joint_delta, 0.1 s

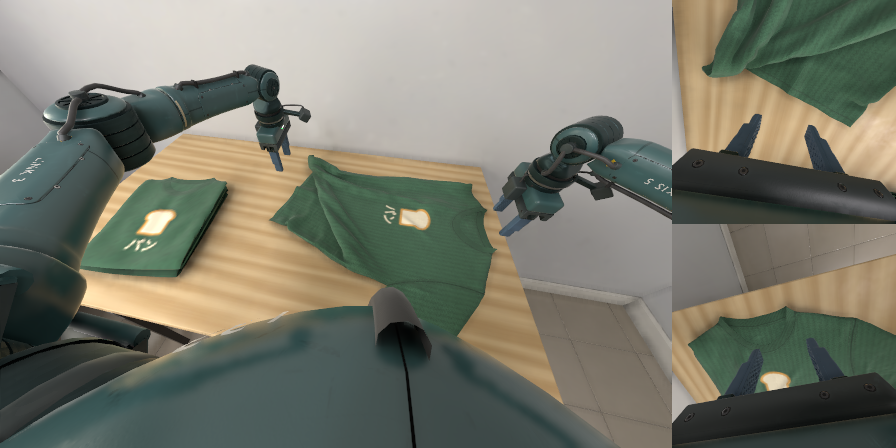R joints 78 52 -80 91 -100 86 -53, 522 -292 123, 10 1 -99, -99 -1 -10, 61. L joints 89 33 -94 54 89 -79 -67, 633 289 129, 12 0 -99, -99 -2 -12, 61. Torso joints 390. Base. Head 12 50. Camera 105 16 513, 63 13 -77, 21 -98 0

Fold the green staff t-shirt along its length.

R494529502553525528524500 L502498503508516456508500 B500500500 E499499
